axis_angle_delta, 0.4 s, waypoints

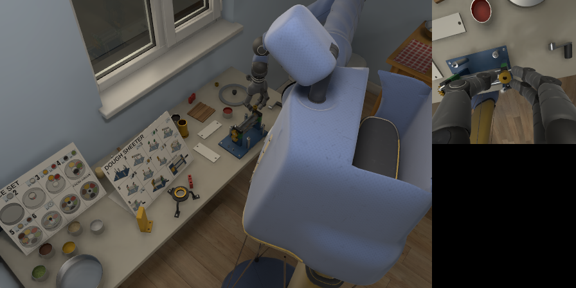R 348 -687 161, 1 0 -100, -62 -78 0, 26, tips 0 -25 177, 15 24 178, -15 23 178. Base. Camera 46 692 1523, 23 -60 -77, -93 -35 0

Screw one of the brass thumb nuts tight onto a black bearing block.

position: -0.1 0.1 0.0; rotation: -0.01 0.00 1.00 36.8; gripper: 1.6; thumb: 0.0 0.6 -0.1; index: 0.0 -0.4 0.0; middle: 0.0 -0.5 0.0
base: 0.0 0.0 0.0
